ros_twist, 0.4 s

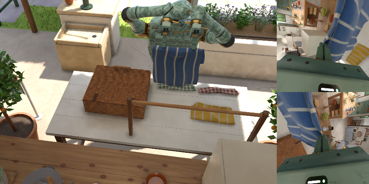R 519 -61 601, 78 -2 -62, 62 3 78, 2. L 523 105 605, 80 -2 -61, -61 0 -80, 2. Base. Camera 1697 -39 1474, -68 -10 -73, -14 99 0

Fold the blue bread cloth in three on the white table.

right_twist: {linear: {x: -0.107, y: 0.002, z: -0.133}, angular: {x: -0.08, y: 0.19, z: -0.02}}
right_gripper: {position: 0.004}
left_twist: {linear: {x: -0.105, y: 0.004, z: -0.136}, angular: {x: 0.01, y: 0.15, z: 0.00}}
left_gripper: {position: 0.004}
cmd_vel: {linear: {x: 0.000, y: 0.000}, angular: {z: 0.000}}
